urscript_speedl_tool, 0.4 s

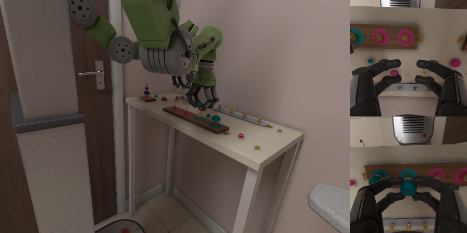R 116 197 699, -1 100 0, -65 0 76, 16, tips 19 -16 130, 18 15 131, -18 14 130, -18 -15 131. L 52 153 869, 0 100 0, -65 0 76, 28, tips 18 22 130, 18 -22 130, -18 -22 131, -18 22 130. Base. Camera 257, 2 32 95, 100 -7 0

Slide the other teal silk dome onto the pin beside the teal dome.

speedl(in_tool([0.000, -0.001, 0.059, 0.00, 0.00, 0.00]), a=5) # right
rq_move(254) # right
set_thumb([0.000, 0.000, 0.000]) # right
set_index([0.000, 0.000, 0.000]) # right
set_middle([0.000, 0.000, 0.000]) # right
set_ring([0.000, 0.000, 0.000]) # right
speedl(in_tool([0.000, 0.000, 0.000, 0.00, 0.00, 0.00]), a=5) # left
rq_move(197) # left
set_thumb([0.000, 0.000, 0.000]) # left
set_index([0.000, 0.000, 0.000]) # left
set_middle([0.000, 0.000, 0.000]) # left
set_ring([0.000, 0.000, 0.000]) # left
set_base([0.000, 0.000, 0.000])
